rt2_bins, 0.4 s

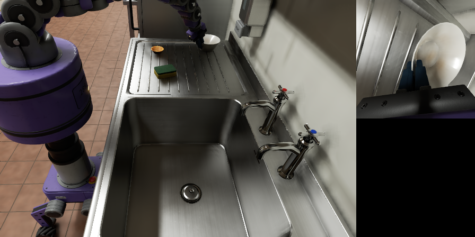R 686 465 935, 38 27 -88, 73 50 47, 7. Base. Camera 460 -706 1472, 8 73 -68, 100 -6 5

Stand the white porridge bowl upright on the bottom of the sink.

0 124 125 145 128 128 128 254 128 128 128
